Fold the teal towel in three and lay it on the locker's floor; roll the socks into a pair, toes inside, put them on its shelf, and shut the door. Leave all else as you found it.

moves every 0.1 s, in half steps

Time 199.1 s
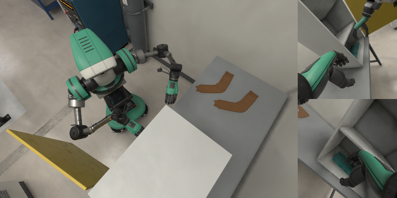C567 R474748298524596485582472451060t515509624i521584625m504584625r487585622l472587609e368745294 L521734352495597474520526594057t515489624i521418625m504417625r487416622l472415610e515733458

B498505502
B495511504
B492519507
R502496506 B490526509
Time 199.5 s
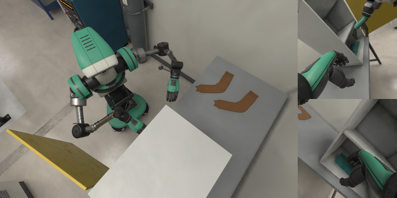C567 R477748302524596485583472451060t515509624i521584625m504584625r487585622l472587609e371745298 L523734357495597475519526595057t515489624i521418625m504417625r487416622l472415610e516733464

B488533512
B485538514
B483543516
B482547517
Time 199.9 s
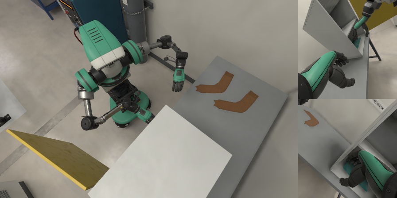C567 R492748322525596486585472455060t515509624i521584625m504584625r487585622l472587609e384745311 L535734379496597474515526595057t515489624i521418625m504417625r487416622l472415610e523733482

B481550518
B480552518
B479552519
B480551518
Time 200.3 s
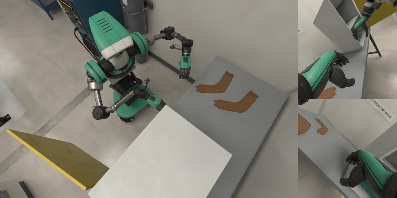C567 R508748347525596488587472460060t515509624i521584625m504584625r487585622l472587609e401745329 L549734406497597474510526596057t515489624i521418625m504417625r487416622l472415610e531733507

B481549518
B482546516
B484542515
B486537513
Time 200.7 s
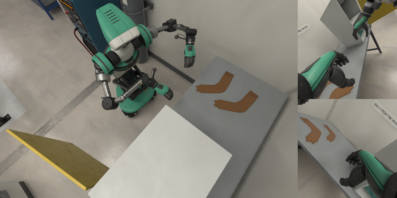C567 R520748366526596488589472463060t515509624i521584625m504584625r487585622l472587609e415745347 L558734427498596474506526596057t515489624i521418625m504417625r487417622l472415610e536733531

B488531511
B490523509
B494516506
B497509503
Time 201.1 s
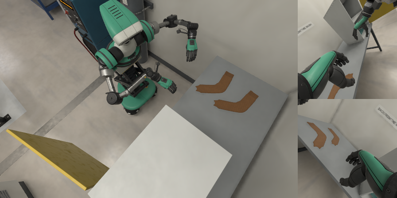C567 R527748379526596489590472466060t515509624i521584625m504584625r487585622l472587609e423745357 L564734441499596474503526596057t515489624i521418625m504417625r487417622l472415610e539733544

B501504501
B505502501
B511503502
B516506502
